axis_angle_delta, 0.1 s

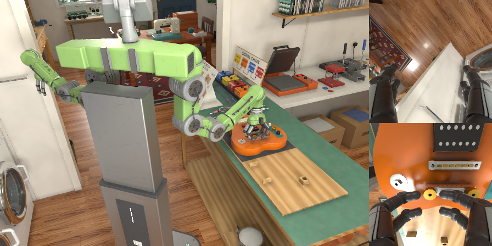R 406 -460 83, -11 -9 -99, 64 -77 0, 33, tips 18 -25 130, 18 24 131, -18 24 131, -18 -24 131. L 332 791 305, 49 23 -84, -87 19 -45, 126, tips 18 74 147, 18 -74 147, -18 -74 147, -18 74 147. Base. Camera -885 -552 966, 79 31 -52, 33 -94 -5

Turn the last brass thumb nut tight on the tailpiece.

right position: -0.2 -0.3 2.3; rotation: -0.44 -0.22 0.87 1.6; gripper: 4.9; thumb: 0.0 -0.8 0.1; index: 0.0 0.9 0.1; middle: 0.0 0.9 0.1; ring: 0.0 -0.9 0.1
left position: 0.0 0.0 0.0
base: 0.0 0.0 0.0
